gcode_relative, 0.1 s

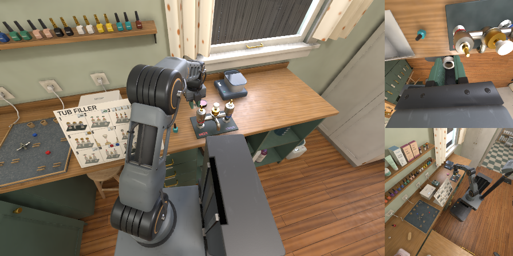R -126 -477 206, 0 0 -100, -97 -26 0, 23. Base. Head -95 52. Camera -67 91 739, -5 -61 -79, -100 9 0

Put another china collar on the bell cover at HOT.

G91 G1 X-8.3 Y-3.3 Z-1.0 A0.0 B0.0 C0.0 S0.3
